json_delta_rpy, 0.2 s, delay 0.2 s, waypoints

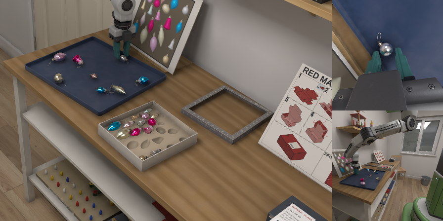R 851 137 36, 0 0 -100, -99 13 0, 32. Base. Camera -292 -1285 1087, 57 57 -59, 75 -66 9

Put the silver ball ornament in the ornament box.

{"arm": {"position": {"x": 0.0, "y": 0.0, "z": -10.0}, "grip": 0.26}, "base": {"forward": -0.1, "left": 0.1, "turn_left": 0.0}}
